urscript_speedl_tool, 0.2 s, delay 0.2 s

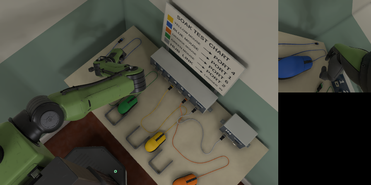R -108 1302 660, 39 92 8, 15 -15 98, 13, tips 17 27 106, 17 67 108, 7 43 74, -10 40 66. Base. Camera 1376, -1 94 35, 100 1 0

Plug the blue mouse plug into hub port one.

speedl(in_tool([0.000, 0.000, 0.000, 0.00, 0.00, 0.00]), a=5)
rq_move(221)
set_thumb([0.000, 0.000, 0.000])
set_index([0.000, 0.000, 0.000])
set_middle([0.000, 0.000, 0.000])
set_ring([0.000, 0.000, 0.000])
set_base([0.173, 0.003, 0.16])
